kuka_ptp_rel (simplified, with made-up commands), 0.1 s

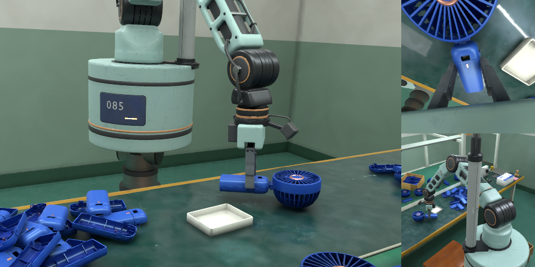R joints -31 65 16 80 -22 36 -37, 507 431 786, 0 5 -100, 100 4 0, 40. Torso joints 185. Camera 1339 515 1077, -95 -22 -22, -24 97 5

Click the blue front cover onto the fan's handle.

PTP_REL {A1 -0.12, A2 -0.48, A3 -0.40, A4 1.52, A5 0.92, A6 -1.95, A7 2.27}
GRIP(33.5)
